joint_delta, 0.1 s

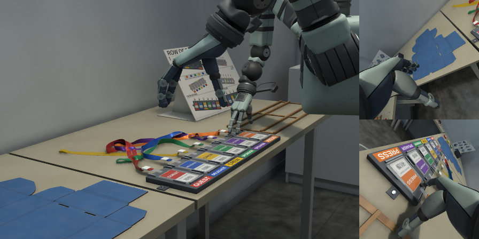R joints 141 34 -35 133 -32 -12 -113, 297 -289 25, -2 -3 -100, 37 93 -4, 81, tips 12 -24 97, 17 90 104, 4 119 94, -8 34 56. L joints 154 2 -86 121 -71 -20 -36, 327 457 270, 0 0 -100, -100 0 0, 81, tips 13 10 103, 18 -89 104, 3 -90 105, -11 -90 102. Torso joints 667. Base. Camera 190 1211 427, 21 -95 -24, -98 -21 -2

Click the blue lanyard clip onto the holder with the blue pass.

R501498497501503500498500t500500500i502497501r500500500 L500500500500500500500500 B500500500
